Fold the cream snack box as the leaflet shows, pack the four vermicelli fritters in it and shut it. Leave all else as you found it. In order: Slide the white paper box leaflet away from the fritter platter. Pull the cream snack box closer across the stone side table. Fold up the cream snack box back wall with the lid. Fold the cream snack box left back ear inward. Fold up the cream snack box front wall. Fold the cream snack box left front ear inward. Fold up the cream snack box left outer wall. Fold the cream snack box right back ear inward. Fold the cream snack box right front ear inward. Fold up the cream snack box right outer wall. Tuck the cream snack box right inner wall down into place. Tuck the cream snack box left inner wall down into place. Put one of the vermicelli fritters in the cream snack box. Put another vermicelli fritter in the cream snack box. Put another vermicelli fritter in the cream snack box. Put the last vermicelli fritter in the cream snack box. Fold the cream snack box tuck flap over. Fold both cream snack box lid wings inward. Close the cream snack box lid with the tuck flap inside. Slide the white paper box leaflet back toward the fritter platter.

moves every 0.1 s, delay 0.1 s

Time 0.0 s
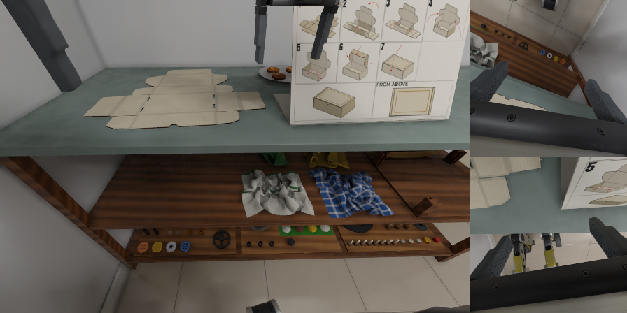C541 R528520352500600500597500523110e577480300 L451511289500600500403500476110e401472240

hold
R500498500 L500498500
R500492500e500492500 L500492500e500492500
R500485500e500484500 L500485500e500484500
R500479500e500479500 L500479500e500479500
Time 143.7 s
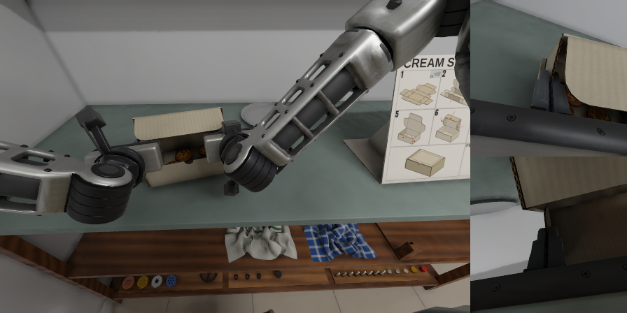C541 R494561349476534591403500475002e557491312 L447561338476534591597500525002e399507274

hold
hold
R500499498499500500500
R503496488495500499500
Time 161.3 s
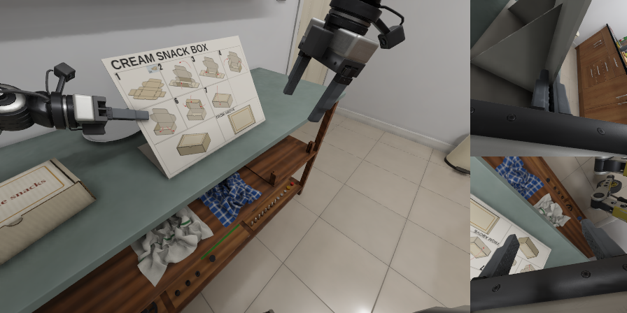C541 R534537337473596502527510404090e606500295 L447551349578535551562450440003e382536255

L476500475
L480500480
L483499484
L486499487
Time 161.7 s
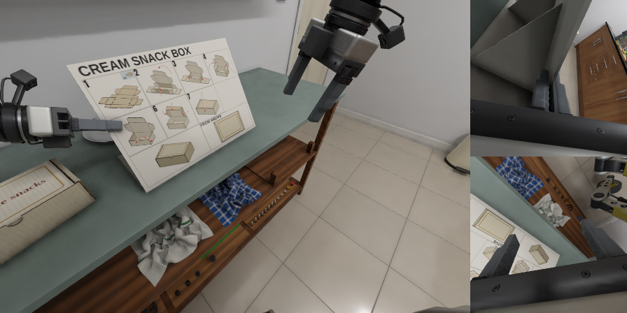C541 R534537337473596502527510404090e606500295 L437551339578535551562450440003e376536242

L490499489
L495499494
hold
hold
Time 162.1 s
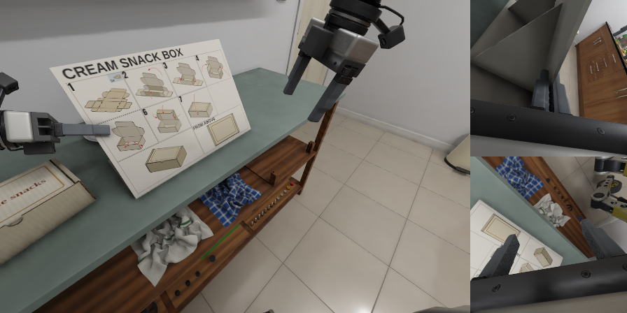C541 R534537337473596502527510404090e606500294 L434551335578536551562450440003e375535237

L500500500500500500525
hold
hold
hold
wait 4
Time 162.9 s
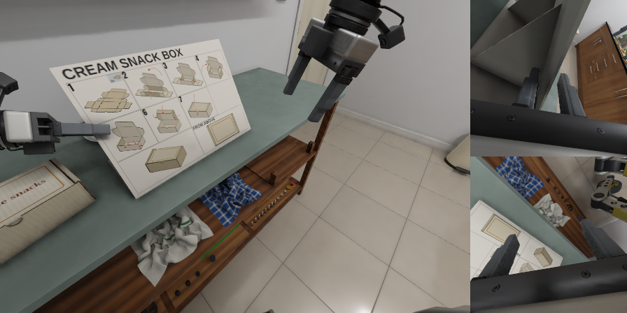C541 R534537337473596502527510404090e606500295 L434551335578536551562450440028e375535237

L498500500500500500503
L492497495
L484494490500500500503
L476489484
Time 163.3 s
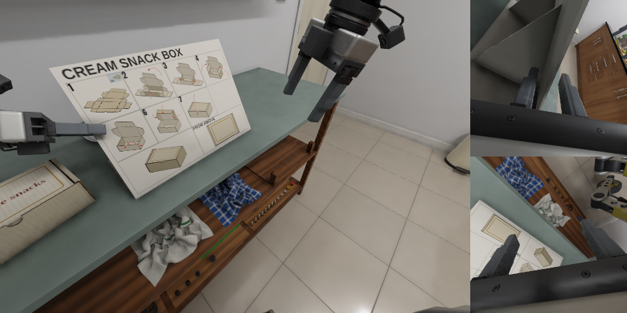C541 R534537337473596502527510404090e606500294 L431550334578536551562450440034e375535235

L470485480500500500519
L469480477
L470473476500500500537
L471465474
